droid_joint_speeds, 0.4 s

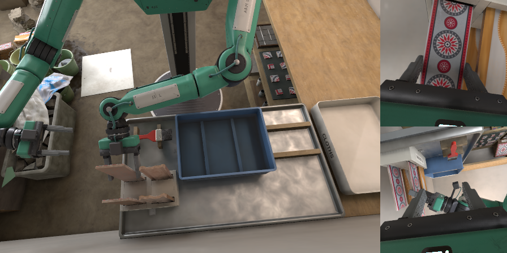R joints 23 44 -4 75 109 -101 94, 565 -403 949, -1 91 -42, -100 -2 0, 70. L joints 66 -11 -89 68 7 -79 89, 694 -202 948, 85 2 -52, -2 100 0, 75. Torso joints 696. Base. Camera 815 12 1570, -40 0 -92, 7 100 -3

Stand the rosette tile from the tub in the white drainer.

[0.00, 0.00, 0.00, 0.00, 0.00, 0.00, 0.00, 0.36, -0.03, -0.01, -0.02, -0.03, -0.03, 0.03, 0.02, 0.41, 0.001, 0.000, 0.000, 0.000]
